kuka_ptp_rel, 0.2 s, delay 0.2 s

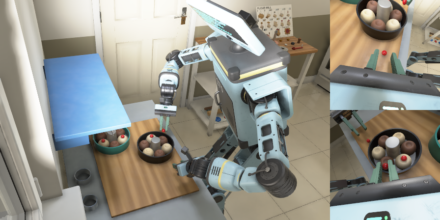R joints 68 42 -81 120 -125 37 0, 381 -6 96, 18 75 -63, 97 -23 0, 17. L joints 85 77 -111 124 -77 12 -53, 344 214 66, 27 -73 -63, -94 -35 0, 33. Torso joints 465. Base. Camera 611 1079 1052, -16 -78 -60, -99 16 6

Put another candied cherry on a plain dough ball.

R: PTP_REL {A1 -0.77, A2 -2.03, A3 0.19, A4 -0.60, A5 -1.86, A6 1.04, A7 1.19}
R: GRIP(16.1)
L: PTP_REL {A1 0.05, A2 0.00, A3 -0.06, A4 0.05, A5 -0.17, A6 -0.03, A7 0.16}
